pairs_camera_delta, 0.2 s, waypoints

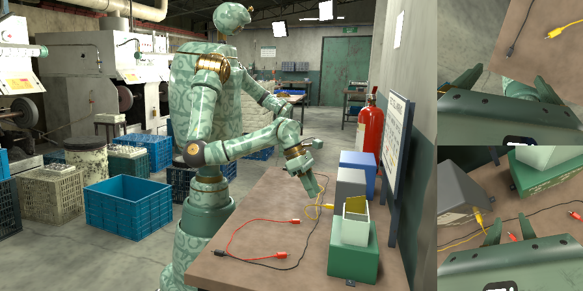R 295 143 1045, 42 90 -5, -52 19 -83, 36. L 303 30 1648, 0 97 23, -16 23 -96, 110. Base. Camera 510, 0 -97 -23

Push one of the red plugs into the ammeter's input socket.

R: position x=-9 y=+9 z=+9 rotation rx=+0.0 ry=-5.0 rz=-1.2 | L: position x=+0 y=+0 z=+0 | base forward=+0 left=+0 turn_left=+0.0
